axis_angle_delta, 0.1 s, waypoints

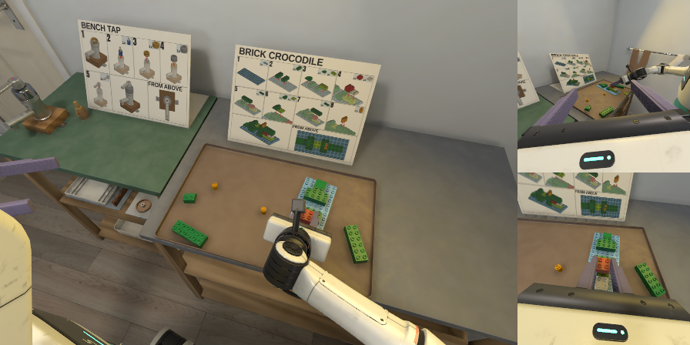R 559 -134 70, 77 5 -64, 5 -100 -1, 30. L 288 335 265, 66 -75 -7, -71 -65 29, 128. Base. Camera 206 -178 692, 54 27 -80, 44 -90 -1

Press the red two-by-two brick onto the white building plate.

right position: -0.1 -0.3 -0.3; rotation: -0.16 0.46 -0.88 1.1; gripper: 0.0
left position: 0.0 0.0 0.0
base: 0.0 0.0 0.0
